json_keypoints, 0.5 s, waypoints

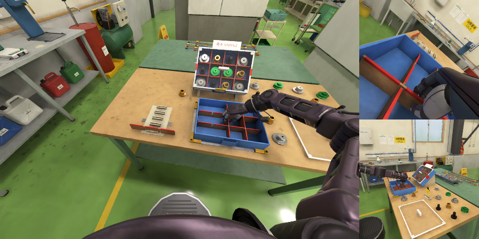R 500 -250 35, 0 14 -99, 23 96 14, 6, tips 12 29 104, 21 48 106, 5 49 105, -9 36 47, -18 35 43. Base. Head 0 52. Camera 126 -3 528, 62 0 -79, 0 -100 0
{"arm": {"points": [500.9, -267.1, 153.6, 497.4, -262.9, 33.0, 503.5, -237.7, 36.5], "thumb": [11.8, 29.4, 103.6], "index": [20.7, 47.7, 105.7], "middle": [5.3, 48.8, 105.0], "ring": [-8.8, 36.2, 47.2], "little": [-18.4, 35.3, 43.2]}, "base": [0.0, 0.0, 0.000], "head": [0.000, 0.907]}

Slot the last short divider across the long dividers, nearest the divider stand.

{"arm": {"points": [500.8, -267.0, 153.8, 496.4, -266.6, 32.7, 504.4, -233.6, 37.3], "thumb": [12.8, 25.7, 104.5], "index": [19.9, 52.8, 104.8], "middle": [5.2, 53.0, 105.1], "ring": [-8.7, 33.8, 53.8], "little": [-17.7, 32.3, 48.9]}, "head": [0.000, 0.905]}
